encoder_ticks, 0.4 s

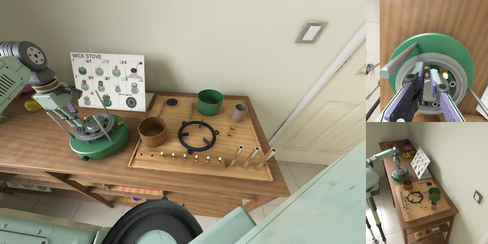R joints -63 106 79 85 74 102 88, 746 169 138, 0 0 -100, 91 -41 0, 10. Torso joints 607. Base. Head -28 46. Camera 227 -38 507, 61 -33 -72, -47 -88 0
1336,3259,2952,3015,2892,3205,3055,10,607,0,0,2048,1730,2572

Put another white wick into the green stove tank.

1332,3253,2962,3025,2896,3192,3052,6,606,0,0,2048,1730,2572
